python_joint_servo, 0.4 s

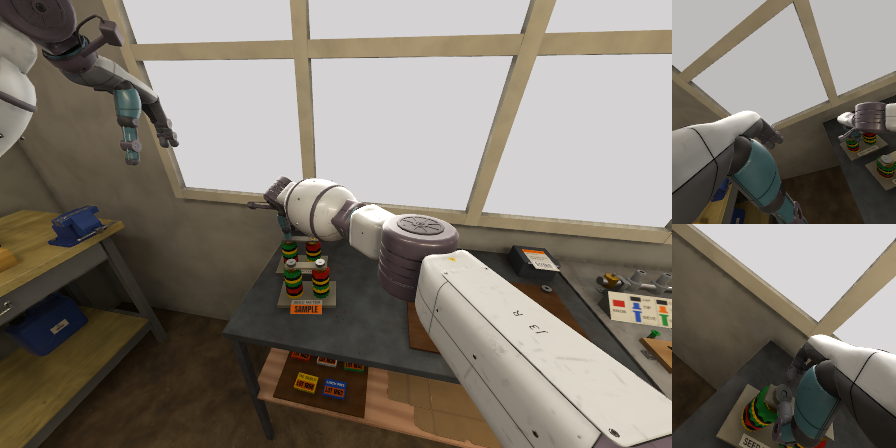R joints 98 -11 -90 40 54 -61 56, 916 259 146, 0 0 -100, 100 6 0, 20, tips 21 30 133, 25 85 135, 9 54 93. L joints 93 63 -36 102 66 -104 34, 668 460 531, 0 0 -100, -99 -17 0, 119, tips 22 14 152, 30 -130 154, 6 -130 154. Torso joints 524. Base. Camera 171 8 661, 85 9 -52, 10 -99 0
right.servo_j([1.719, -0.186, -1.572, 0.697, 0.939, -1.072, 0.984])
right.gripper.move(0.020)
right.move_thumb(0.021, 0.030, 0.133)
right.move_index(0.025, 0.085, 0.135)
right.move_middle(0.009, 0.054, 0.093)
left.servo_j([1.627, 1.105, -0.620, 1.786, 1.156, -1.815, 0.589])
left.gripper.move(0.119)
left.move_thumb(0.022, 0.014, 0.152)
left.move_index(0.030, -0.130, 0.154)
left.move_middle(0.006, -0.130, 0.154)
torso.move(0.524)
base.move(0.000, 0.000, 0.000)

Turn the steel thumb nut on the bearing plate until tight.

right.servo_j([1.721, -0.205, -1.593, 0.708, 0.938, -1.079, 1.025])
right.gripper.move(0.018)
right.move_thumb(0.026, 0.032, 0.132)
right.move_index(0.025, 0.086, 0.135)
right.move_middle(0.009, 0.055, 0.092)
left.servo_j([1.629, 1.100, -0.624, 1.789, 1.152, -1.820, 0.594])
base.move(0.000, 0.000, 0.001)
